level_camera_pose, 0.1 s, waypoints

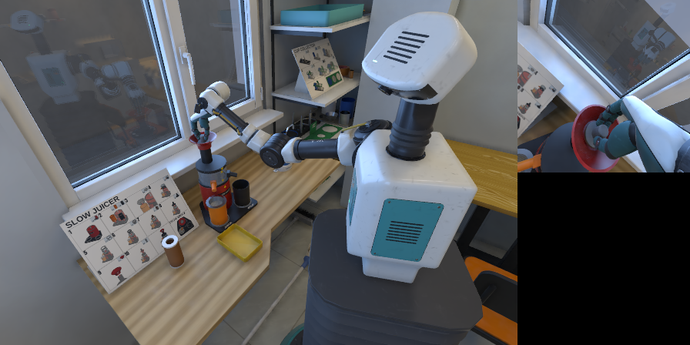R -265 511 1020, 0 100 1, -87 0 50, 17, tips 16 29 125, 25 61 126, 7 62 126, -10 43 56, -22 42 51. Base. Camera 884, -3 57 82, 100 5 0
R434628505500600501413500550017t500500500i500500500m500500500r500500500l500500500 B500500500

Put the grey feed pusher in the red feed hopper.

R434628505499600501413499550024t500496500i500504500m500504500r500499500l501500500 B500500499
